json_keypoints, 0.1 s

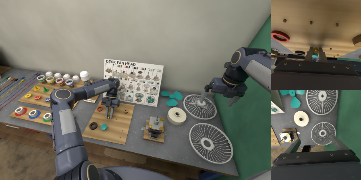R 465 -280 284, 0 0 -100, -1 -100 0, 110. L 441 273 25, -66 1 -75, -2 -100 0, 20. Base. Camera 53 16 712, 69 14 -71, 19 -98 0
{"right": {"points": [465.0, -279.9, 403.9, 465.6, -215.0, 283.8, 464.4, -345.0, 283.9]}, "left": {"points": [520.0, 271.3, 115.2, 440.7, 252.5, 24.9, 441.3, 292.6, 24.8]}, "base": [0.0, 0.0, 0.000]}

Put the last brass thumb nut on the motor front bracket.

{"right": {"points": [465.0, -280.0, 403.8, 465.7, -215.0, 283.8, 464.6, -345.0, 283.8]}, "left": {"points": [519.7, 271.4, 115.4, 440.6, 247.7, 24.8, 441.4, 297.8, 24.9]}, "base": [0.1, 0.0, 0.000]}
